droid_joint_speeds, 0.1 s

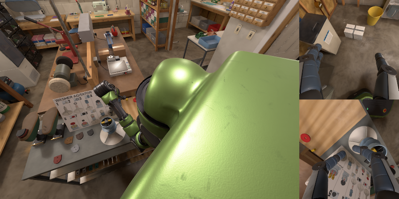R joints 20 13 116 -34 -107 -137, 473 -423 253, -3 5 -100, -16 99 5, 45, tips 0 -17 145, 12 16 147, -12 74 147. L joints 85 -7 108 45 -85 47, 224 659 120, 24 63 -74, 83 -52 -18, 126, tips 0 75 145, 12 -74 147, -12 -74 147. Torso joints 707. Base. Head -66 50. Camera 64 -70 909, 26 -59 -77, -91 -41 0

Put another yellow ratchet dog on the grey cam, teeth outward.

[0.59, 0.02, -0.26, 0.09, 0.29, 0.06, 0.64, 0.000, 0.000, 0.000, 0.000, 0.000, 0.000, 0.000, 0.000, 0.000, 0.00, 0.00, 0.00, 0.00, 0.00, 0.00, 0.00, 0.000, 0.000, 0.000, 0.000, 0.000, 0.000, 0.000, 0.000, 0.000, 0.000, 0.000, 0.000, 0.00, 0.00, 0.00]
